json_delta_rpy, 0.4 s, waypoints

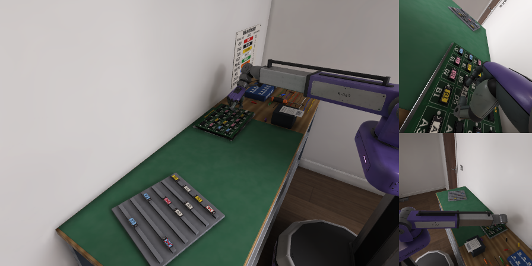R 682 -239 45, -3 3 -100, 36 93 2, 11, tips 18 25 105, 18 69 106, 7 33 70, -8 29 64, -17 31 57. Base. Camera 462 892 654, 30 -78 -55, -93 -37 2

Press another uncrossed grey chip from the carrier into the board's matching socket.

{"arm": {"position": {"x": 5.0, "y": -72.9, "z": -8.9}, "rotation": {"roll": -0.1, "pitch": 0.6, "yaw": 9.5}, "grip": 0.00, "thumb": {"thumb_x": 0.8, "thumb_y": 14.0, "thumb_z": -6.1}, "index": {"index_x": 2.3, "index_y": -14.8, "index_z": -7.4}, "middle": {"middle_x": 0.0, "middle_y": 0.0, "middle_z": 0.3}, "ring": {"ring_x": -0.5, "ring_y": 0.3, "ring_z": -0.6}, "little": {"little_x": 0.8, "little_y": 0.1, "little_z": 0.2}}}
